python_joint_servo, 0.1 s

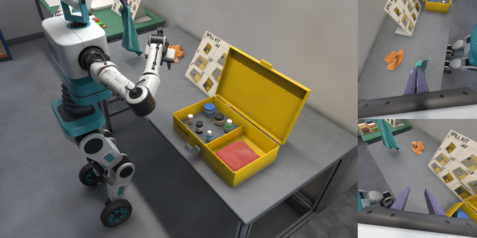R joints 84 89 -64 138 107 -64 6, 369 -207 266, 37 51 -78, 73 -68 -10, 50. L joints 108 66 -72 85 113 -107 -39, 457 349 373, 16 -37 -91, -93 -37 -1, 4. Torso joints 362. Base. Camera -256 -1285 994, 42 63 -65, 83 -56 -1
right.servo_j([1.469, 1.551, -1.120, 2.408, 1.868, -1.122, 0.099])
right.gripper.move(0.050)
left.servo_j([1.890, 1.160, -1.263, 1.488, 1.975, -1.864, -0.677])
left.gripper.move(0.004)
torso.move(0.362)
base.move(0.000, 0.000, 0.000)

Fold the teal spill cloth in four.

right.servo_j([1.452, 1.558, -1.133, 2.391, 1.923, -1.071, -0.045])
left.servo_j([1.911, 1.141, -1.251, 1.545, 2.051, -1.835, -0.611])
left.gripper.move(0.000)
